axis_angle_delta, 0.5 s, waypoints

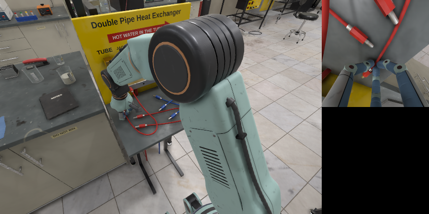R 524 84 935, 19 -1 -98, 3 100 0, 6, tips 0 -11 146, 9 7 145, -7 7 147. Base. Head -31 46. Camera 44 169 1462, 59 -36 -72, -52 -86 0

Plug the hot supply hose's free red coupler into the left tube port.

position: 0.0 0.0 -0.1; rotation: 0.31 0.93 -0.17 0.3; gripper: 4.3; thumb: 0.0 -1.6 0.0; index: 2.1 0.9 0.3; middle: -1.7 0.7 0.1
base: 0.0 0.0 0.0
